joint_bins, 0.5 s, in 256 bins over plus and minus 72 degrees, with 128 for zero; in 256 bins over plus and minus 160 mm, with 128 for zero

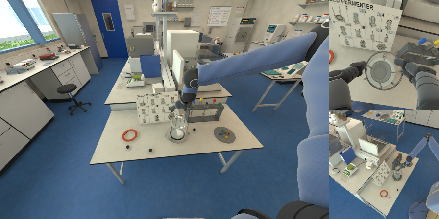R joints 113 41 -120 127 -65 -29 -105, 752 -199 1111, 56 -2 -83, 9 -99 9, 84, tips 0 -59 177, 15 34 177, -15 62 178. Torso joints 812. Base. Camera 142 -16 1638, 76 -9 -65, -12 -99 0

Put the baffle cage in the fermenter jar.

118 126 123 125 136 117 124 116 128 128 128 128 128 128 128 128 128 128 128 128 128
